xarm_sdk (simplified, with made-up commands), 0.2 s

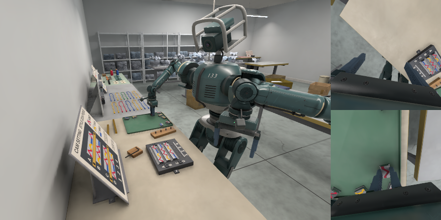R 183 -496 24, 0 0 -100, -6 -100 0, 21. L 297 349 232, 0 0 -100, 39 -92 0, 110. Base. Camera 752 634 574, -49 -79 -38, -85 53 0
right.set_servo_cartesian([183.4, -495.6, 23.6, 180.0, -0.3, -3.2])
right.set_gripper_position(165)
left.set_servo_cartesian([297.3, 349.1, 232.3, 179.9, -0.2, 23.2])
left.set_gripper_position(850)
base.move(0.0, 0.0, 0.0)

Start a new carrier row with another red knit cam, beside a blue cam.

right.set_servo_cartesian([184.6, -493.3, 43.6, 179.9, -0.3, -3.0])
right.set_gripper_position(95)
left.set_servo_cartesian([297.2, 349.2, 232.3, 179.9, -0.2, 23.2])
base.move(-0.2, 0.0, 0.0)
